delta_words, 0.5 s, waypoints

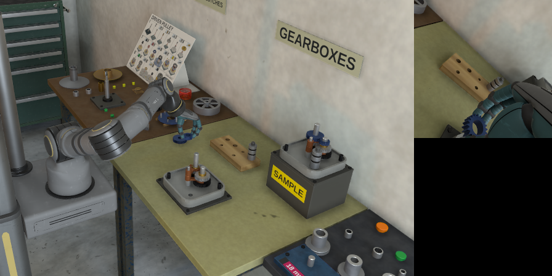R -14 800 1365, -1 100 0, 92 1 40, 23, tips 13 20 105, 20 56 106, 6 57 105. Base. Camera 947, 3 51 86, 100 -6 0

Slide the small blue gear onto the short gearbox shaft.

R right 55 up 5 near 100 ccw 22 tipright 1 close 15t500507498i499497499m500498499 B500500500
